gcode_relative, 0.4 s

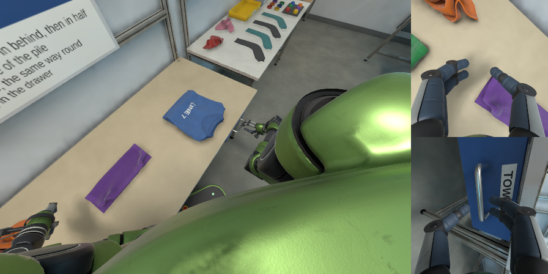R 434 -520 715, 73 46 -50, 42 27 87, 34, tips 0 -26 145, 12 25 147, -12 25 147. L 314 540 952, 34 46 -82, 89 -43 12, 38, tips 0 28 145, 12 -27 146, -12 -27 146. Base. Head -26 63. Camera 89 -28 1580, 41 -20 -89, -43 -90 0

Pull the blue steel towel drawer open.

T1 G91 G1 X17.2 Y11.6 Z-11.9 A0.0 B0.0 C0.0 S34.1
